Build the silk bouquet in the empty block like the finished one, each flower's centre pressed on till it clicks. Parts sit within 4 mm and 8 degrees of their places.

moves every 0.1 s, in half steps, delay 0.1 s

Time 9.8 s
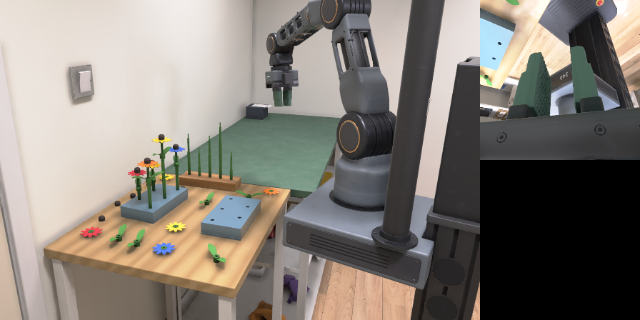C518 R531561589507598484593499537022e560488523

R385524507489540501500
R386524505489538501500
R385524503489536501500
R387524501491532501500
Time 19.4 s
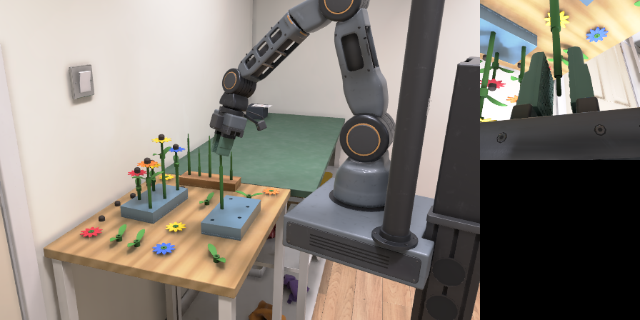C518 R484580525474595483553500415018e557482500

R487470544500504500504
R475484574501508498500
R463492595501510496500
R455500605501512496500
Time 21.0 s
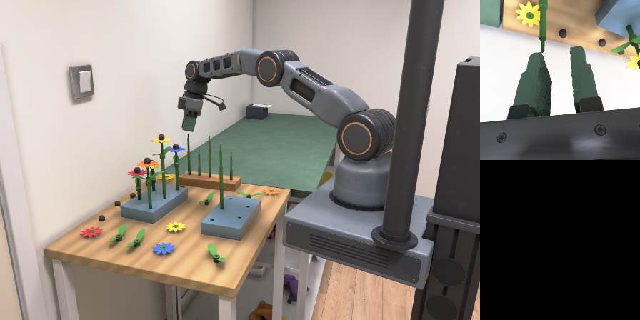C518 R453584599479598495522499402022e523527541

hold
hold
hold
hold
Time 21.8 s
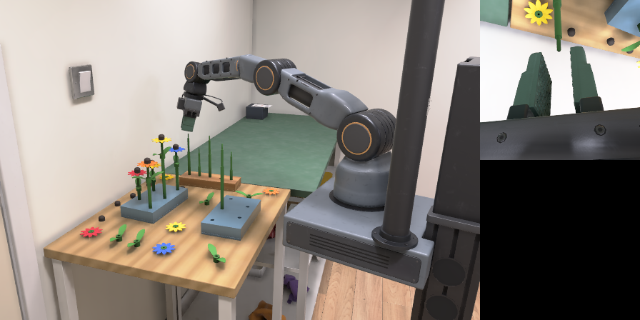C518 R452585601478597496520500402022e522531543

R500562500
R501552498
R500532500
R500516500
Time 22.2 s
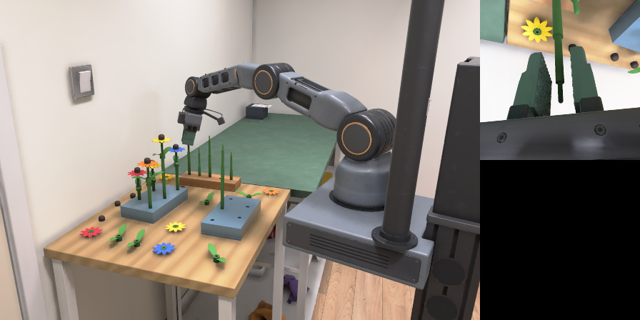C518 R452598601478598496520500402022e522534544

hold
hold
R500498500500500500478
hold
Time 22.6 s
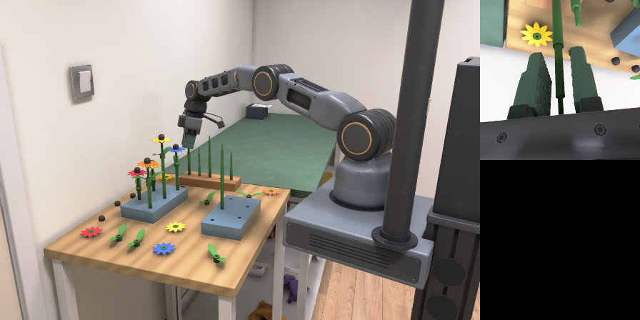C518 R452600601478597496520500402022e521535544

hold
hold
hold
hold
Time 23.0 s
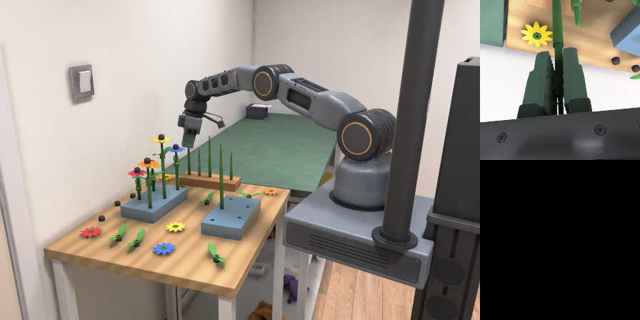C518 R452600601478597496520500402007e521535544

hold
hold
hold
hold
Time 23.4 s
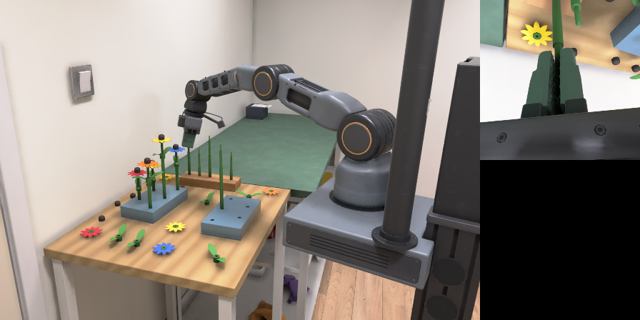C518 R452600601478597496520500402006e521535544

hold
hold
R500486500
R500470500
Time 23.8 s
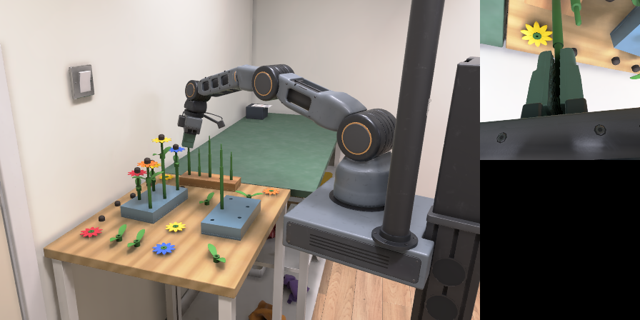C518 R452600601478597496520500402006e521535544

R501452498
R502444494
R509452469
R516470440
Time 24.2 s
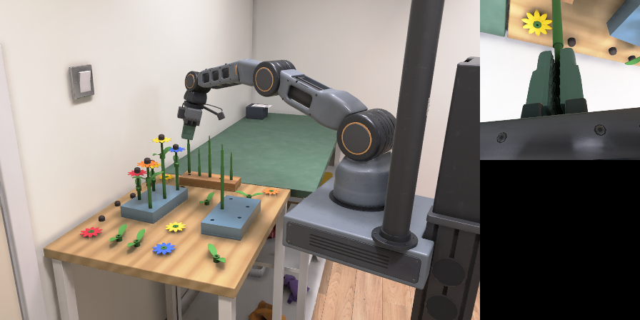C518 R452590600478597496520500402006e522531543

R524476411
R528478395
R530478388
R531480386
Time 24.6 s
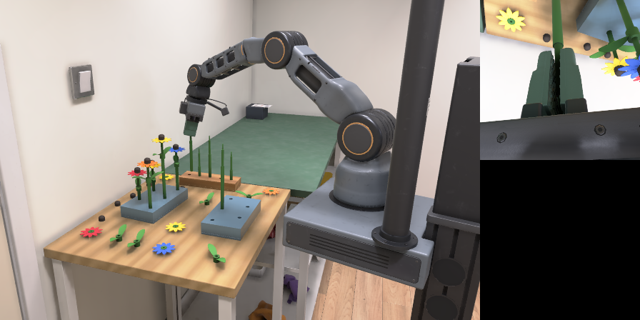C518 R457584583478597496520501402006e528509531

R531482386
R529486385
R529488385
R529490385
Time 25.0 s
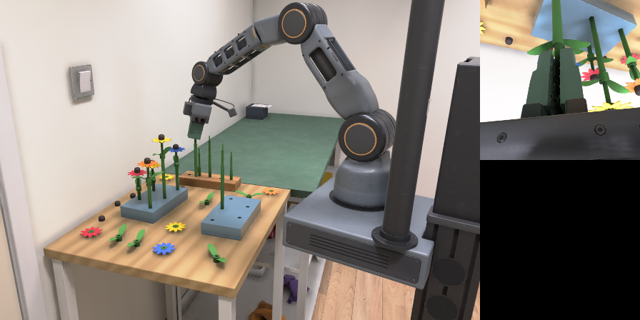C518 R463580558478597496520501402006e537494517

R531496386
R533504387
R534514389
R537524392
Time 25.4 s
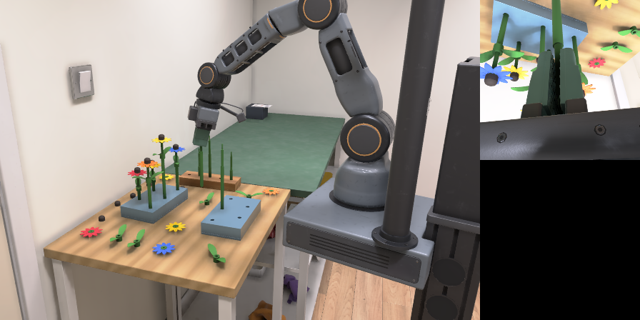C518 R470579534478597496520501402006e546486504

R538534401
R535538417
R525530445
R517518470
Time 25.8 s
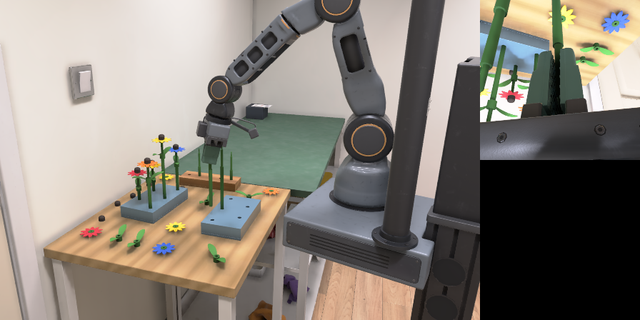C518 R478586513478597496520501402006e552483497

R509510486
R502504494
R501502498
hold
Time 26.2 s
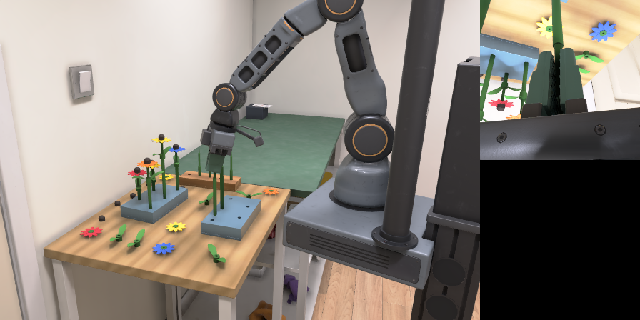C518 R480589508478597496521501402006e553483496

hold
hold
hold
hold
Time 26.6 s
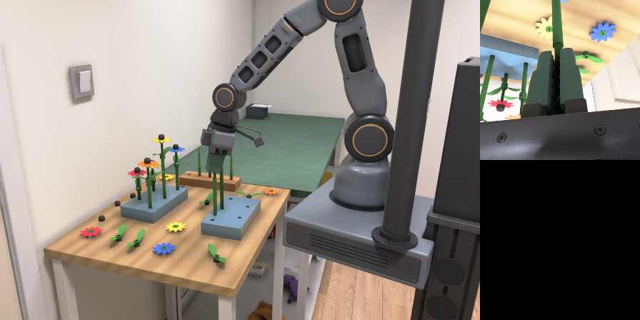C518 R480589508478597496521500402006e553483496

R496502499
R492504499
R490506499
R492508499
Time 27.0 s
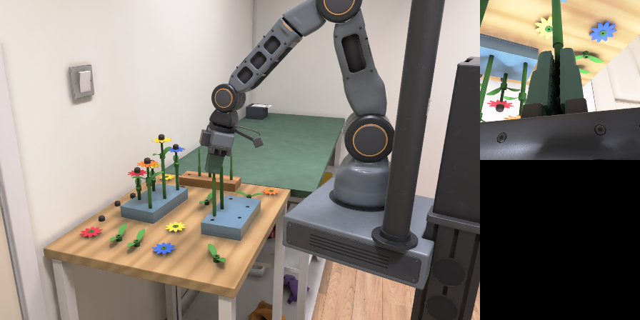C518 R479589508478598496521500402006e552483496

R496510499
R498510499
R500510500
R500510500
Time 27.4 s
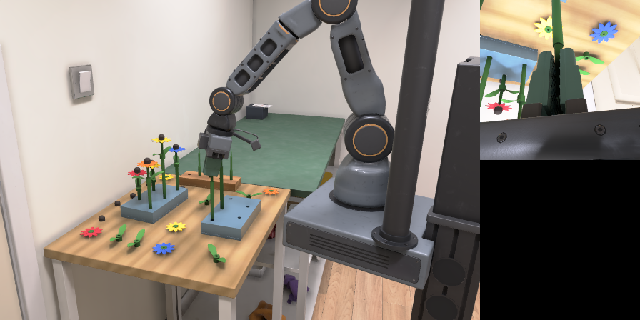C518 R478591508478598496521500402006e550484496

R500512500
R500512500
R500512500
R500510500
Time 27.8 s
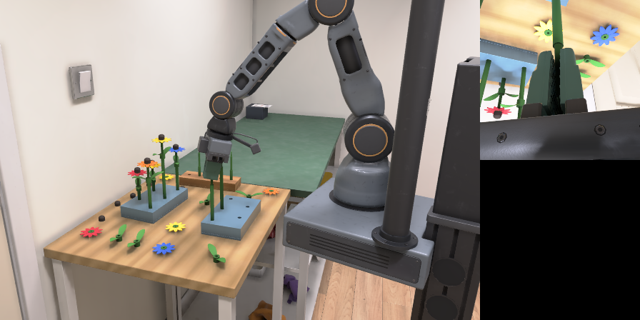C518 R478594508478597496520500402006e548485497

R500510500
R500512500
R500512500
R500512500
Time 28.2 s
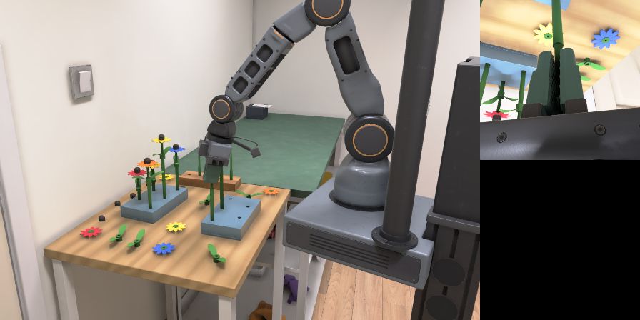C518 R478596508478597496521500402006e546485497

R502510501
R502510501
R500508500
hold
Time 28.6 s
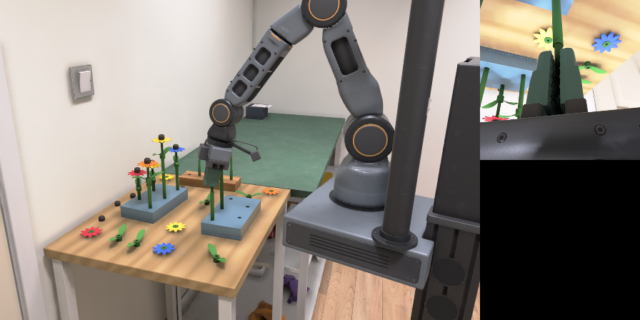C518 R478599508478597496521500402006e544486497

hold
R500500500500498500512
hold
hold
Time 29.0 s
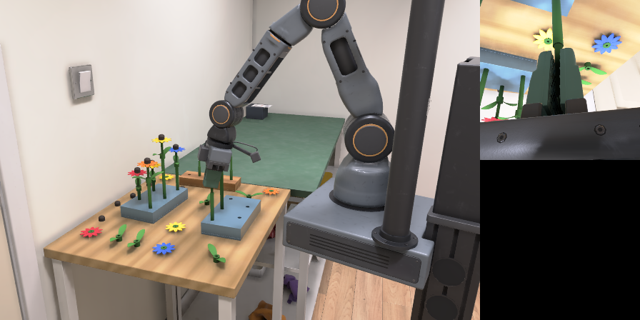C518 R478599508478597496521500402006e544486498

hold
hold
hold
hold
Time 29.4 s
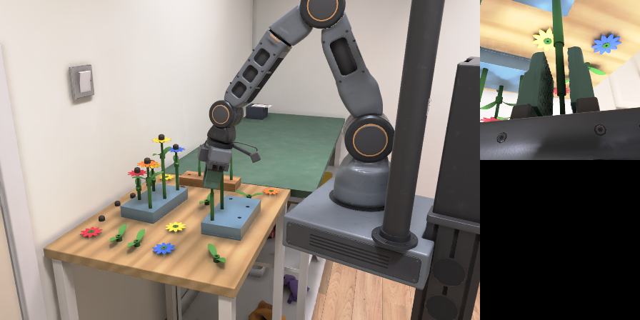C518 R478599508478597496521500402018e544486498

hold
hold
hold
hold
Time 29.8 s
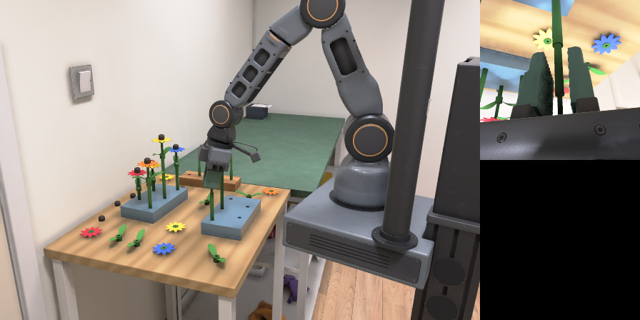C518 R478599508478597496521500402018e544486498

hold
hold
hold
hold
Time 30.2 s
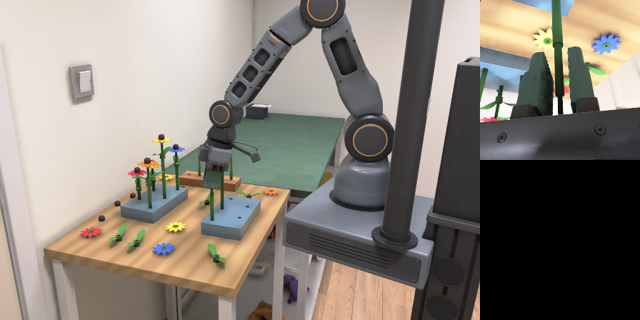C518 R478599508478597496521500402018e544486498

hold
hold
hold
hold
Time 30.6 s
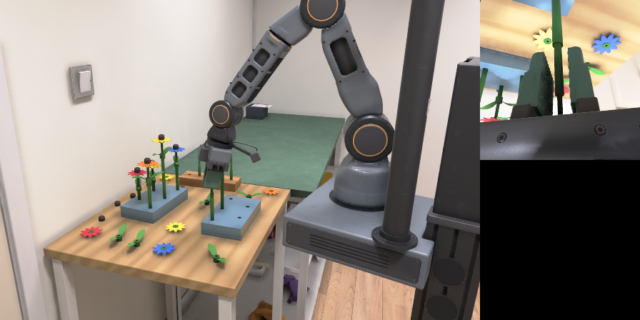C518 R478599508478597496521500402018e544486498

R500482500
R500464500
R499442502
R498432506
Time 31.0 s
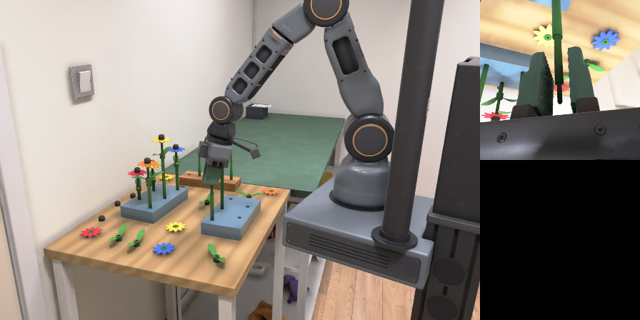C518 R478595508478597496521500402018e547485497

R488440528500496500500
R479458554500490500504
R469470584498484499500
R466476605498478499500
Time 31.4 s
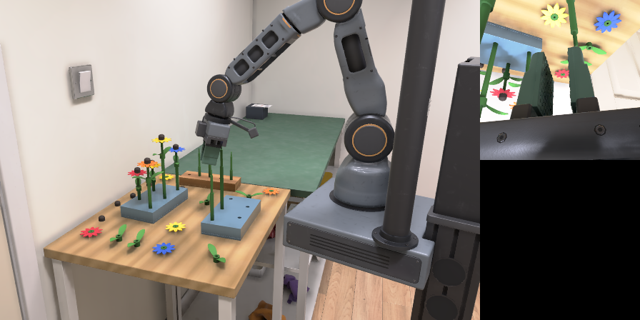C518 R476583514478597495525501403018e552483497

R471488615500472500500
R476496619502470501500
R483502617502470501500
R487508618500468500500
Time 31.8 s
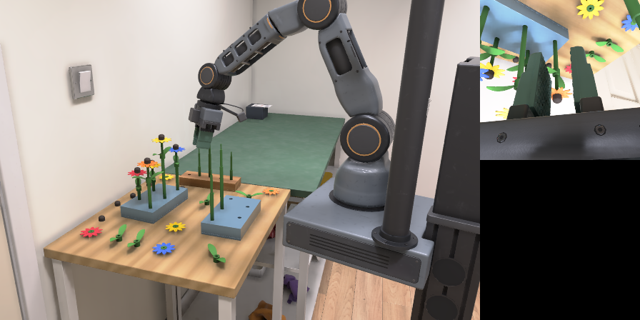C518 R470580537480597490543499410022e544488507

R493512618500466500500
R497514618502468501500
R502512617502470501500
R506512616502472501500
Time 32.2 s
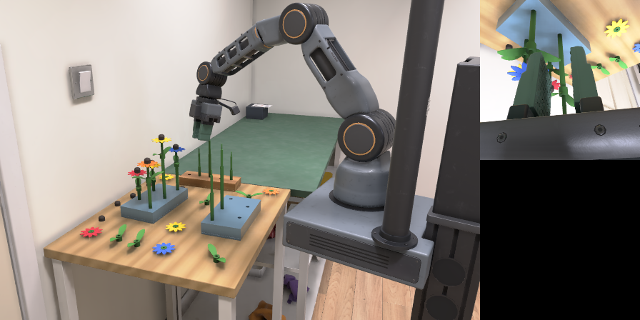C518 R468582563483597485563499423022e536497522

R511512614500476500500
R515508605501480498500
R513504579502486501500
R508500549502492501500
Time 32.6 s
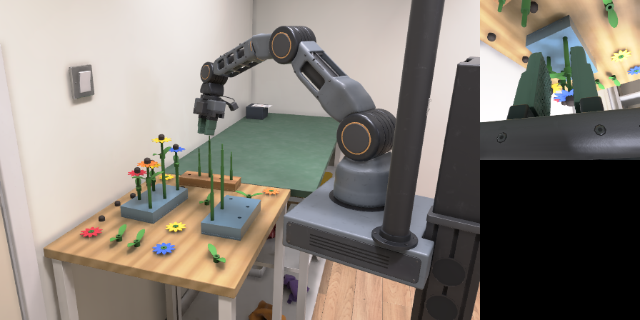C518 R470584587486597482577499436022e532511537

R504498520
R500500506
hold
hold
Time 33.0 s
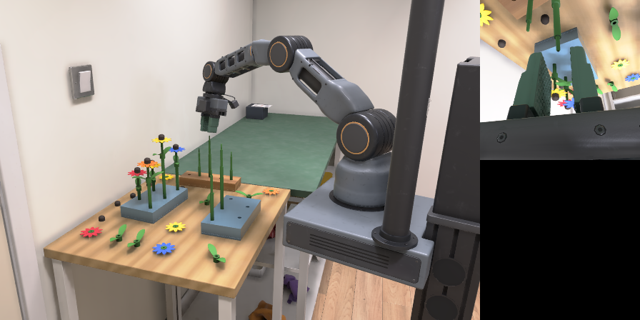C518 R471584594487597482579499439022e532515540

hold
R501518498
R501540498
R500558500
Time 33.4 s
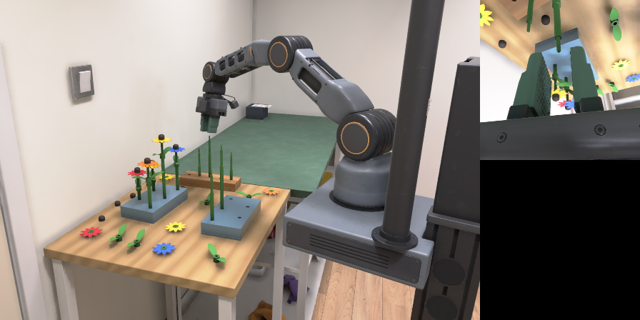C518 R471585594487597482579499439022e531515541

R498562499
R500552500
R500534500
hold
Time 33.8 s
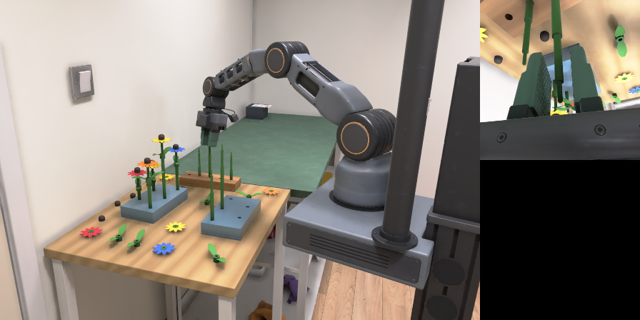C518 R471598594487597482579499439022e530519542

R500504500
hold
R500500500500500500478
hold
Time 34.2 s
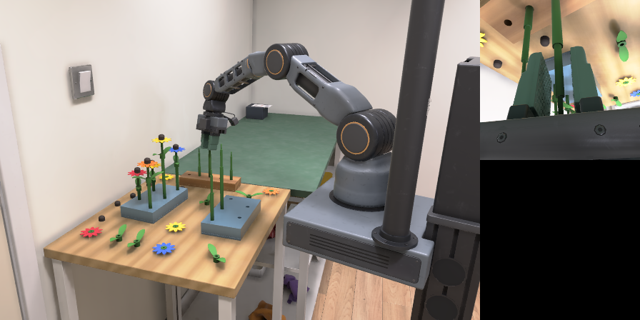C518 R471600594487597482579499439022e529520543

hold
hold
hold
hold
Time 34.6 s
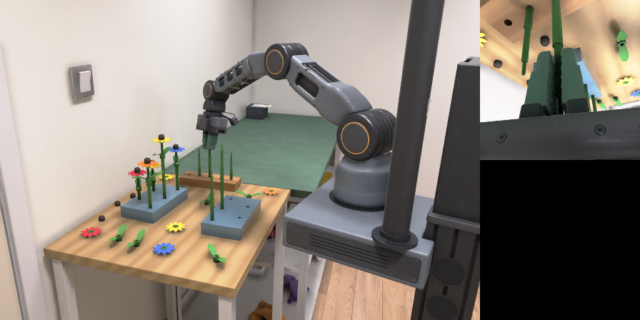C518 R471600594487597482579499439006e529520543

hold
hold
hold
hold
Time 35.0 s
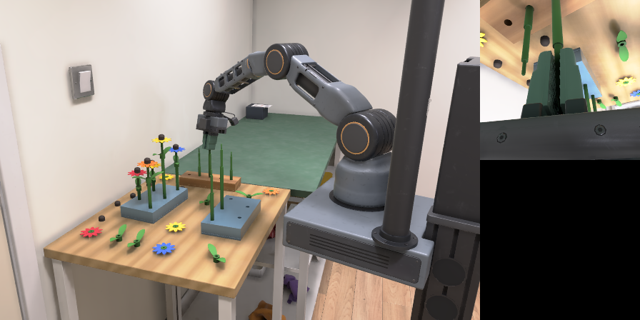C518 R471600594487597482579499439006e529520543

R500484500
R500464500
R501446498
R503440491
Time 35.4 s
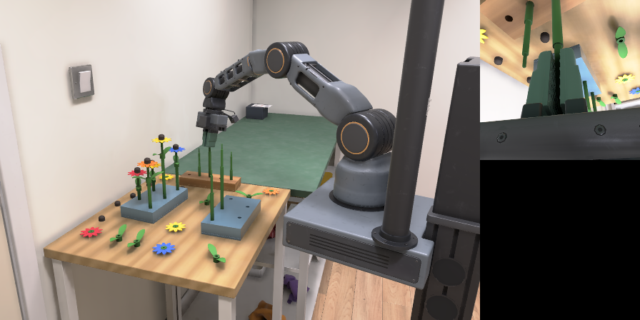C518 R471596594487597482579499439006e530519542

R515446463
R528458431
R539470406
R545484389
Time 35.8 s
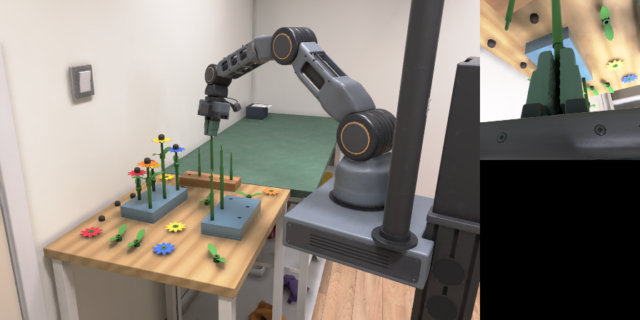C518 R474585586487597482579500438006e534507535

R547500383
R547512383
R547522389
R543526401
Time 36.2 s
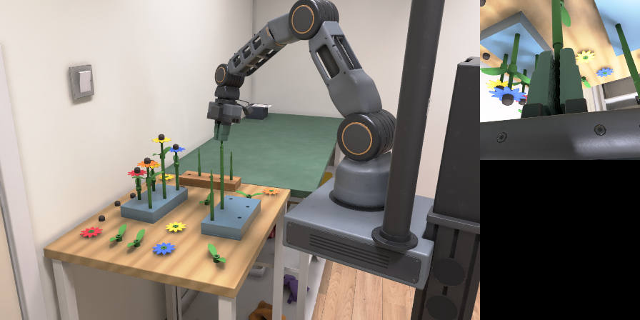C518 R484584562486598483579500439006e544492520

R531522428
R519514458
R509508480
R505504493
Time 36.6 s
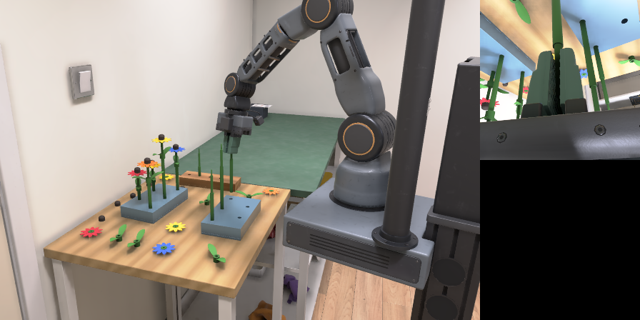C518 R491588545487598482579500439006e549487512

hold
R500500500
hold
hold
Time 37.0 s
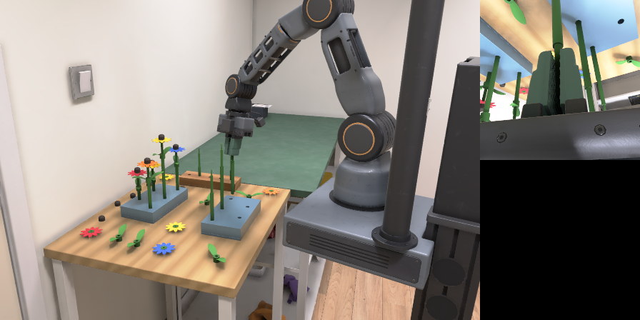C518 R492589545487597482579499439006e550487511

R499502497
R498504495
R494506492
R494506494
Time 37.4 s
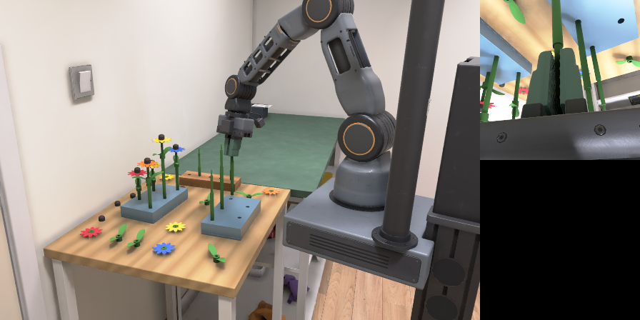C518 R492589544487597482579499439006e549487511

R495508496
R499510497
R501512498
R500512500
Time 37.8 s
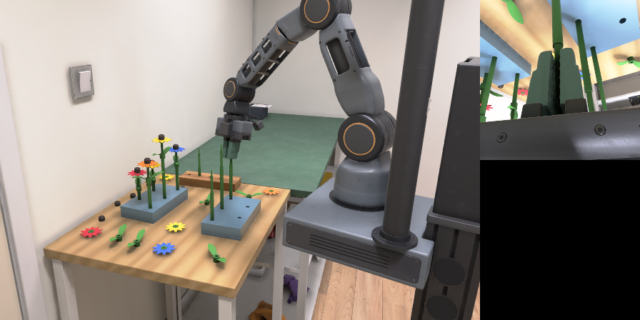C518 R491591543487597482579499439006e548487512

R500512500
R500510500
R500510500
R500512500
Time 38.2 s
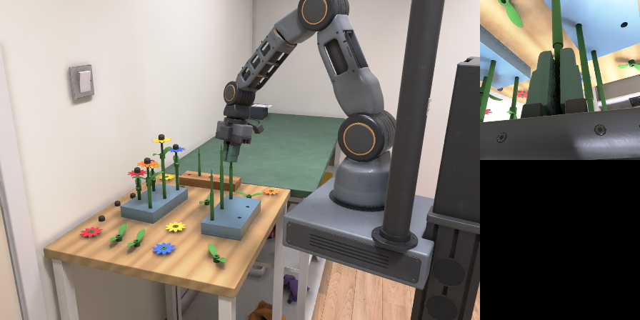C518 R491594543487597482579499439006e547488512

R500512500
R500512500
R500510500
R500510500
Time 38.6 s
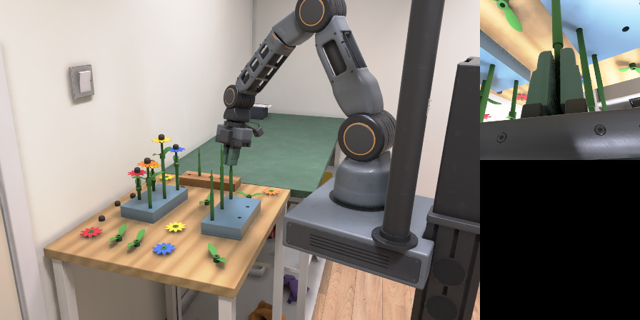C518 R491596543487597482579499439006e546489513

R500510500
R500512500
R500510500
R500506500
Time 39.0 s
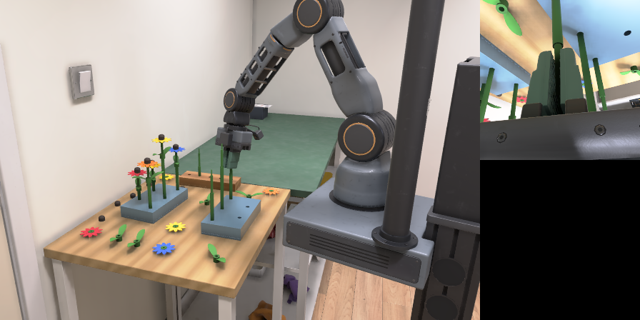C518 R491599543487597482579499439006e544490514

hold
hold
hold
R500500500499500502512
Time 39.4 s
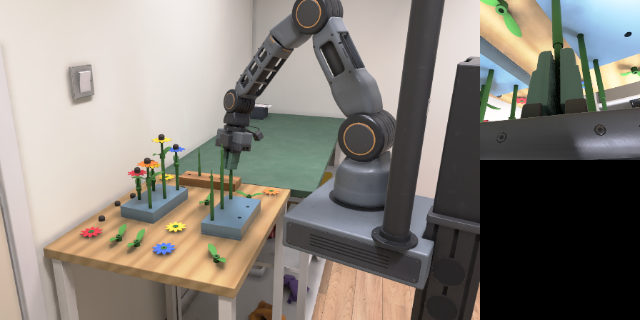C518 R491599543487597482579499439006e544490515

hold
R500500500500500500500
hold
hold
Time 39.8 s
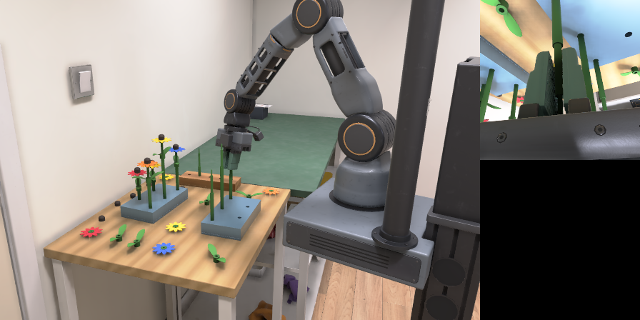C518 R491599543486597482579500439014e544490515

hold
hold
hold
R500484500
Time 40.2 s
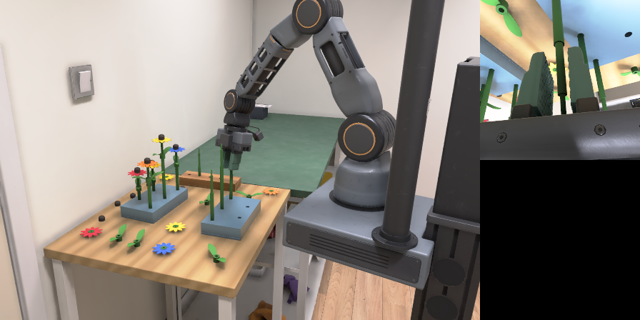C518 R491599543486597482579500439018e544490515

R500464500
R500442500
R498432506
R487442525
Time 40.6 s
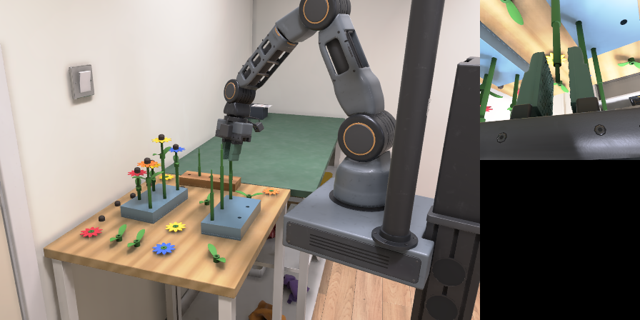C518 R491590543486597482579500439018e548487512

R473460548503500499504
R458478579504500495500
R449494599506500494500
R443512609508500494500
